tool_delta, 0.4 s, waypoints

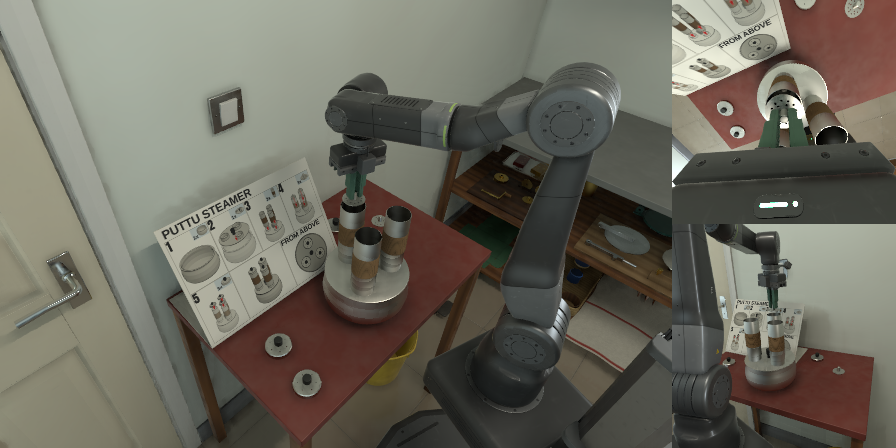R 67 609 782, 0 100 0, 88 0 47, 11. Base. Camera 916, 3 67 74, 100 -4 0

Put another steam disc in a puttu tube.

R499500542500500500490 B500500500
